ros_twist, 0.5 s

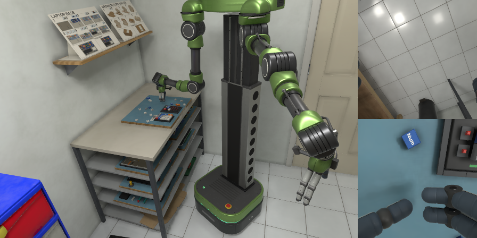R 129 -600 60, 0 0 -100, 77 64 0, 9, tips 0 -14 129, 12 13 131, -12 13 130. L 468 760 295, 0 0 -100, -100 0 0, 126, tips 0 75 145, 12 -74 147, -12 -74 147. Base. Camera 1117 954 906, -51 -70 -49, -77 63 -10

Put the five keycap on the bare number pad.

right_twist: {linear: {x: -0.173, y: 0.010, z: -0.005}, angular: {x: 0.00, y: -0.01, z: -0.54}}
right_gripper: {position: 0.026}
right_thumb: {thumb_x: 0.000, thumb_y: -0.010, thumb_z: 0.000}
right_index: {index_x: 0.000, index_y: 0.012, index_z: 0.000}
right_middle: {middle_x: 0.000, middle_y: 0.010, middle_z: 0.000}
left_twist: {linear: {x: 0.000, y: 0.001, z: 0.000}, angular: {x: 0.00, y: 0.00, z: 0.00}}
left_gripper: {position: 0.126}
left_thumb: {thumb_x: 0.000, thumb_y: 0.000, thumb_z: 0.000}
left_index: {index_x: 0.000, index_y: 0.000, index_z: 0.000}
left_middle: {middle_x: 0.000, middle_y: 0.000, middle_z: 0.000}
cmd_vel: {linear: {x: 0.000, y: 0.000}, angular: {z: 0.000}}
